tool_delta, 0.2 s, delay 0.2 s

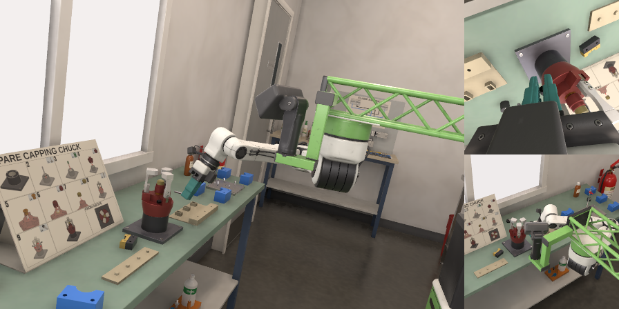R -81 426 1280, -41 90 -13, -34 -29 -89, 10. Base. Camera 564, 3 20 98, 99 -17 0

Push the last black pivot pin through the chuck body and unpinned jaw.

R498506516501500494490 B500500500
